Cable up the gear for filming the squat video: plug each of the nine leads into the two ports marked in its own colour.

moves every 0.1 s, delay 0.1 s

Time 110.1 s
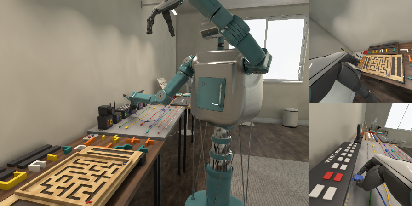C510 R450599680453584527548499588002t509537622i516564626m507545563e520556601 L511467461500600500582500557096t515512623i521394624m504394625e583466458

Rt512518494i503476491
Rt511516494i503478492
Rt509515495i503480493
Rt502515495i503481494
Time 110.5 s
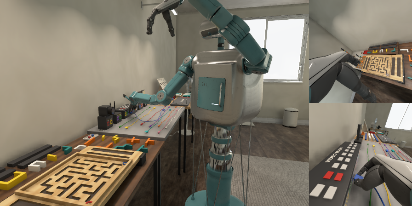C510 R450599680453584526548499588004t516536623i515564626m507545563e520556601 L511467461500600500582500557096t515512623i521394624m504394625e583466458

Rt503522491i505475490m500500501
Rt505536481i508462479
Rt507543473i508453469
R495502499i505453468
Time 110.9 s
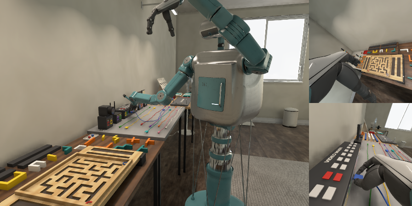C510 R450599680453584527548499588002t515537623i518563626m507545563e520556601 L511467461500600500582500557096t515512623i521394624m504394625e583466458

Ri509453469
R496502499501499499500m500500499
R496502500t508540475i511451469
R495502500501500500500
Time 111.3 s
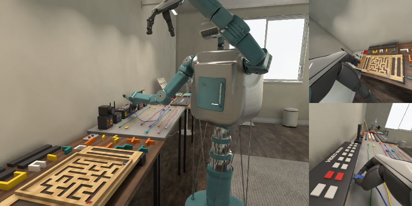C510 R450599679454584527547497588001t514539622i515566626m507545563e519556602 L511467461500600500582500557096t515512623i521394624m504394625e583466458

R495502501501500500500
R495502501501499499500
hold
hold
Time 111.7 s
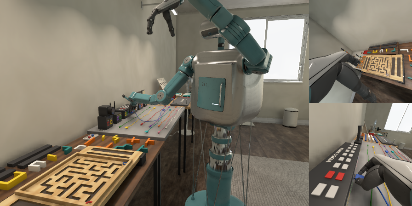C510 R449599680455584529547496588001t513540622i515566626m507545562e519556602 L511467461500600500582500557096t515512623i521394624m504394625e583466458

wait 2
R496503501
R496502502499499501500t509538476i512450468
R496502503498498502500
R497502503498497502500
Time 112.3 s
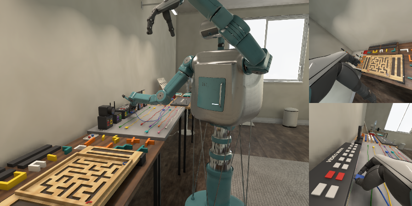C510 R449599680454584528547497588001t512540622i515566625m507545562e519556602 L511467461500600500582500557096t515512623i521394624m504394625e583466458

R497502503498497501500
R497502503498498501500
hold
R496502501501499500500
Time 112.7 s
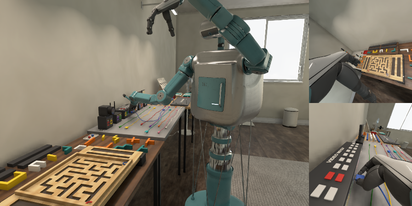C510 R449599681452584524545500589000t509540621i515566625m507545562e520556602 L511467461500600500582500557096t515512623i521394624m504394625e583466458

R496503501502499499500
R496503500503499499500
R496503500503500499500
R496504500502500499500
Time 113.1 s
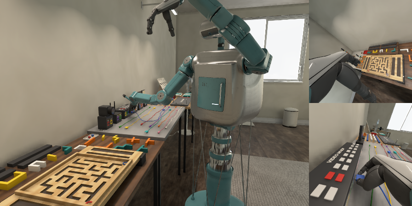C510 R449599681453584527544496590000t509540621i515566625m507545562e520557602 L511467461500600500582500557096t515512623i521394624m504394625e583466458

hold
R497503501499499500500
R497502501498499501500
hold
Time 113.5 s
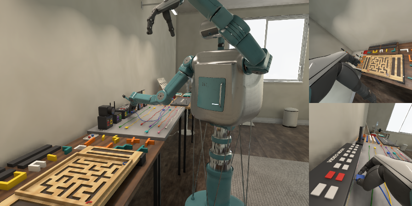C510 R449599681454584527544496589000t509540621i515566625m507545562e520557602 L511467461500600500582500557096t515512623i521394624m504394625e583466458

hold
hold
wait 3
R498502500t513532482i510455475m500501500
R500501500t512526488i508460481
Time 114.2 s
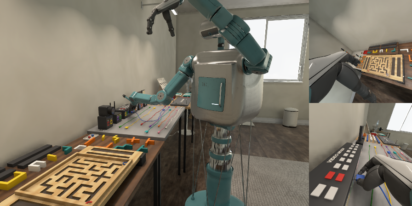C510 R449599680453584527544497590000t510540621i515566625m507545562e520557602 L511467461500600500582500557096t515512623i521394624m504394625e583466458

R503500500t511521491i506466485
R506500499t510518493i506469488
R507502498499500500500t508519492i504473489
R508504499499500501500t505515495i503481494
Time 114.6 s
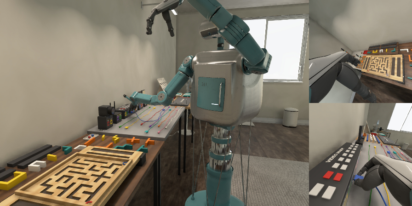C510 R451599680453584526544497590004t515534624i516562625m507545562e521558601 L511467461500600500582500557096t515512623i521394624m504394625e583466458

R506509500500500502500t502515495i502483494
R503515500500500503500t501508498i499489497
R501517499500500503500i501491498
R501515500500500502500i501491498
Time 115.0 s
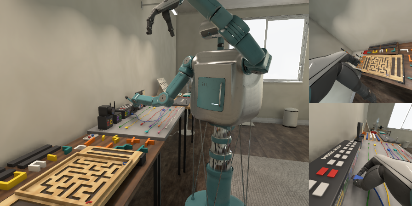C510 R453604680449582526544499590006t516533624i516562626m507545562e524560601 L511467461500600500582500557096t515512623i521394624m504394625e583466458

R501512500t500509497
R500507500i501491497
hold
R500501500
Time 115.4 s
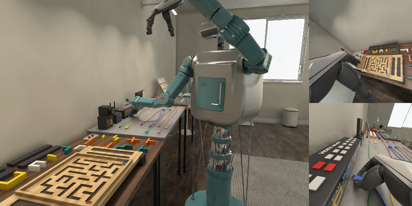C510 R453607680449582526544499590006t515533624i515562626m507545562e525560602 L511467461500600500582500557096t515512623i521394624m504394625e583466458

hold
hold
Rt500507498i501494498
Rt500502500i500498500
Rt500499500i500501500
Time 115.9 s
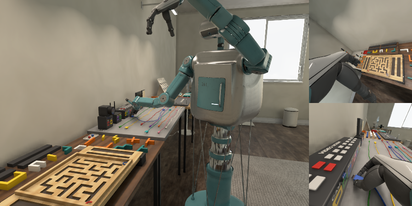C510 R453607680449582526544499590007t515533624i515563625m507545562e525560602 L511467461500600500582500557096t515512623i521394624m504394625e583466458

Rt500499500i500501500
Rt500498500i500502500
hold
R500500500500500501500
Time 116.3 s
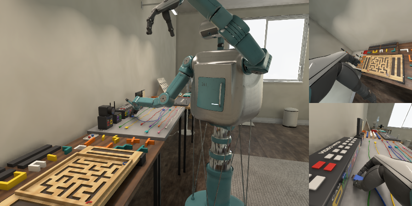C510 R453608680449582526544499590009t515531624i515565626m507545562e525560602 L511467461500600500582500557096t515512623i521394624m504394625e583466458

R502500499
R505500498500500501500t500499500m500500502
R508500497501500501500
R510501497501500502500
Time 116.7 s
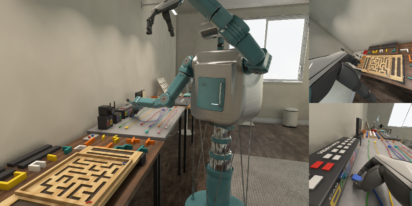C510 R455608679448581526544500590011t515530624i515565626m507545564e527562600 L511467461500600500582500557096t515512623i521394624m504394625e583466458

R509501497m500500502
R507500498500500501500m500499501
Rm500499501
Rm500500502
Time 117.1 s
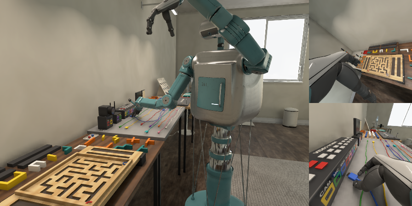C510 R458608678446580526544500590010t515530624i515565626m507545565e530563598 L511467461500600500582500557096t515512623i521394624m504394625e583466458

R500500500t500499500m499501503
Rm499501504
Rm500500502
Rm500500502
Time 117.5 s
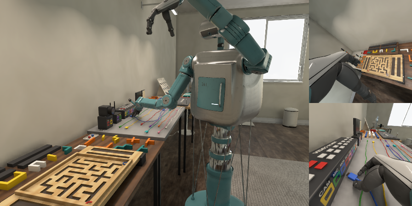C510 R458608678446580526544500590011t515529624i515566626m506545571e530563598 L511467461500600500582500557096t515512623i521394624m504394625e583466458

Rm500500502
hold
Rm500500502
hold
Rm500499501
R500500500499501498500m500499501
R499500500497503495500
R498499500495505491500m500499501
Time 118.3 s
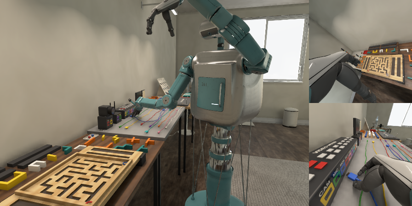C510 R458608678449582526546501589011t515529624i515566626m506544572e528562598 L511467461500600500582500557096t515512623i521394624m504394625e583466458

R497499500493506489500
R497500500492506488500
R498500500491506488500
R499501500492505490500i500499499
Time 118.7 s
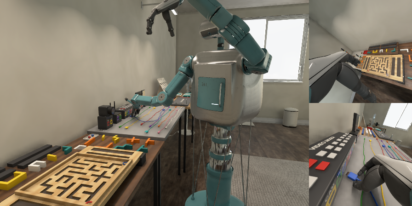C510 R457607678466592520554502584011t515529624i516565626m506543573e518555603 L511467461500600500582500557096t515512623i521394624m504394625e583466458

R499503500494504493500
R500504500i499500500
R500505499
Rt500503500i500499500m500500501
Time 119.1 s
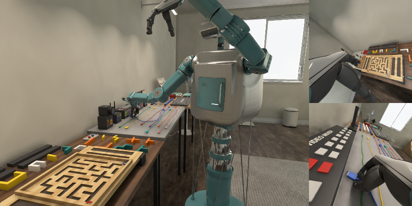C510 R457608678473595516557502582010t515529624i516564625m506543573e515552606 L511467461500600500582500557096t515512623i521394624m504394625e583466458

Rt501508498i501494498m500500499
Rt501510498i501492498m500500497
Rt500507498i500495499
Rt499500500i499503501m500500497
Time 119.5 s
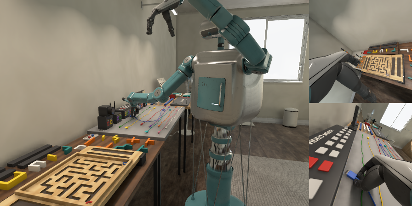C510 R457608677472595516557503582001t517534623i516557623m506543571e515552606 L511467461500600500582500557096t515512623i521394624m504394625e583467458

Rt498498500m500500497
Rt498497501
Rt498496501i499506502m500500501
Rm500500503
Rt499497501
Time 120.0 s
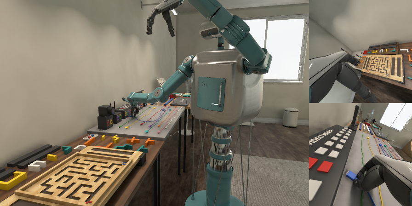C510 R457608678472595516557503582003t516533623i516559624m507543570e515552606 L511467461500600500582500557096t515512623i521394624m504394625e583466458

Rm500500502
R499504500498502501500
R498504500496504503500
R498504500494505504500
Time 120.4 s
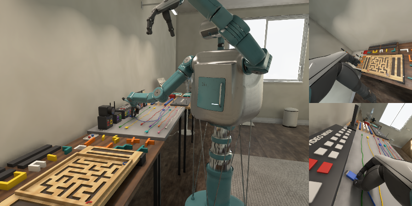C510 R457608678471595515559506580006t516531624i516560624m507543571e514551607 L511467461500600500582500557096t515512623i521394624m504394625e583466458

R498505500494505504500t499498500i499505501m500500502
R498505500i499506501
Ri499507501m500500502
hold
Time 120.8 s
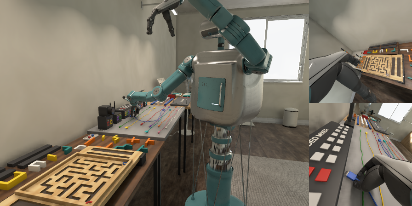C510 R457608678469594511563511577009t515529624i516562624m507543574e513550608 L511467461500600500582500557096t515512623i521394624m504394625e583466458

Ri499507502
Rt500503500i499504502
Rt500505500i500500501
Ri500498501
Rt500504500i500498501
Rt500504500i500498501
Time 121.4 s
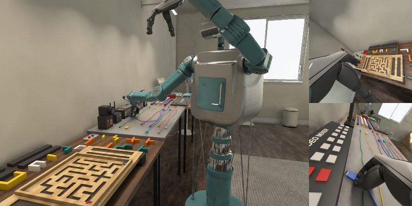C510 R457607678469594512563511577003t515534624i516559625m507543574e513550608 L511467461500600500582500557096t515512623i521394624m504394625e583466458

Rt500504500i500496500
Rt500504500i501495500
Rt500504500i501495500
Rt500504500i501495500
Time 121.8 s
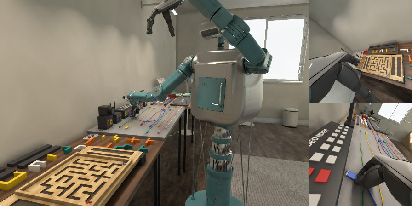C510 R457607678469594512563511577000t515537624i516556626m507543574e513550608 L511467461500600500582500557096t515512623i521394624m504394625e583466458

Rt500503499i500498499
Rt500508497i501492497m500500498
Rt500509497i501491497m500500497
Rm500500497
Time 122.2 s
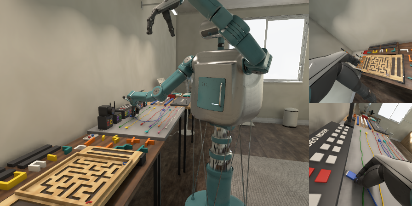C510 R457607678469594512563511577000t515539624i516554625m507543573e513550608 L511467461500600500582500557096t515512623i521394624m504394625e583466458

Rm500500497
hold
Rm500501498
hold
hold
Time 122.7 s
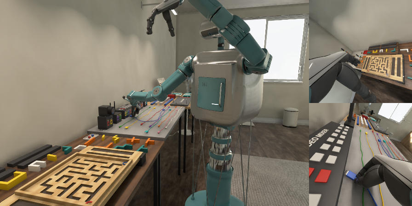C510 R457607678469594511563511577000t515539624i516554626m507544568e513550608 L511467461500600500582500557096t515512623i521394624m504394625e583466458

R498504498
R498503498
R498500498
R499497498
R501494499
R502492499m500500499
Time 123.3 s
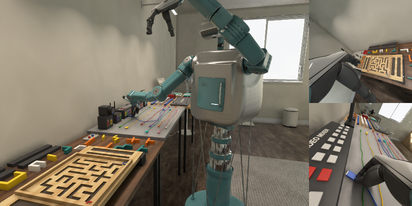C510 R457606678469594511563512577000t515542623i517551625m507544568e513550606 L511467461500600500582500557096t515512623i521394624m504394625e583466458

R502493499
R502495500t501506498i501494498m500500497
Rt501507498i501492497
R501499500t502509497i502491496m500500497
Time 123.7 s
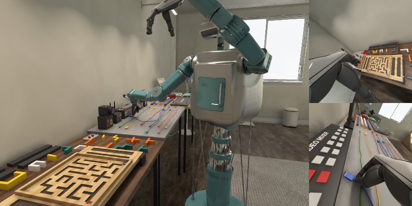C510 R458604677469594511562512577000t515542624i517552625m507544566e513550605 L511467461500600500582500557096t515512623i521394624m504394625e583466458

Rt502510497i502489496
Rt502511496
Rt501508497i501491497m500501498
Rt501501499i501498499
Ri501498499m500500501
Rm500499503
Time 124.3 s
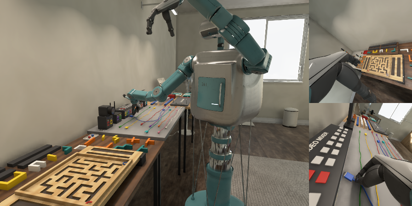C510 R458604677469594511562512577000t515541624i517552625m507545563e513550605 L511467461500600500582500557096t515512623i521394624m504394625e583466458

Rm500499504
hold
hold
Rt500496501i499506502m500499505
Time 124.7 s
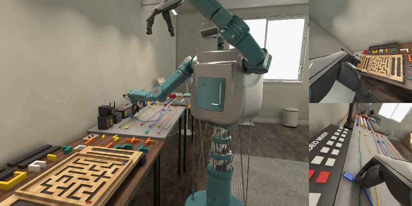C510 R458604677469594511562512577000t515541623i517553625m507544567e513550605 L511467461500600500582500557096t515512623i521394624m504394625e583466458

Rt500479504i499523504m499501523
Rt500468504i501535503m498518547
Rt501460500i504544497m497551550
Rt501466496i505531495m499559532
